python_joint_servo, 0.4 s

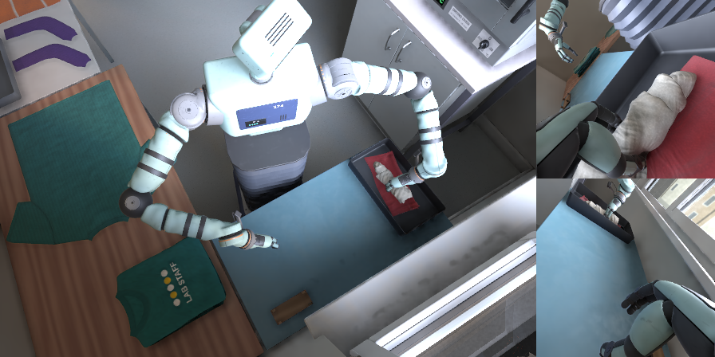R joints 67 57 -80 109 90 -43 7, 431 -91 128, 0 0 -100, 34 94 0, 52, tips 13 7 104, 18 72 105, 4 72 106. L joints 0 74 -22 83 138 -75 -80, 303 461 19, 0 0 -100, -16 99 0, 20, tips 12 -17 105, 18 -52 106, 3 -47 105. Torso joints 312. Base. Camera 598 -80 1258, -33 4 -94, 21 98 -3
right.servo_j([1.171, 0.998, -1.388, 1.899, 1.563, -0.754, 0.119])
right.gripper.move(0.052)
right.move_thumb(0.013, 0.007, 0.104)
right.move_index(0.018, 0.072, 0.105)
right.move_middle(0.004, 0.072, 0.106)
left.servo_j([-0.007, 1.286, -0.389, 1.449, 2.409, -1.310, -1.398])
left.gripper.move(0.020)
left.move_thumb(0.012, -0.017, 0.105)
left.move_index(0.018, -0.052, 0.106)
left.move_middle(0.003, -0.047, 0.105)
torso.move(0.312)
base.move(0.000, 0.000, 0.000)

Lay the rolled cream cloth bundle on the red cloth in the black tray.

right.move_index(0.018, 0.072, 0.106)
left.servo_j([-0.007, 1.291, -0.387, 1.452, 2.412, -1.312, -1.395])
left.gripper.move(0.071)
left.move_thumb(0.012, 0.002, 0.105)
left.move_index(0.018, -0.082, 0.105)
left.move_middle(0.003, -0.080, 0.106)
